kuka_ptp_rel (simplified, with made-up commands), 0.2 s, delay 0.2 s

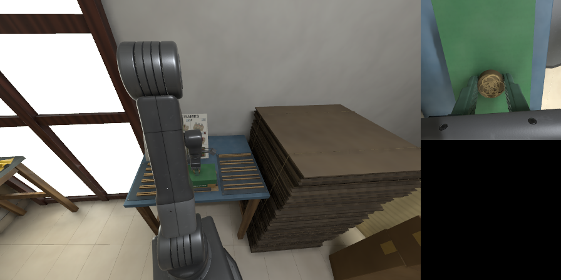R joints 10 29 113 0 38 95, 388 -126 921, 0 0 -100, -96 26 0, 34. Torso joints 478. Base. Camera -89 -30 1530, 73 -27 -63, -34 -94 0

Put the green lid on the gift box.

GRIP(55.6)
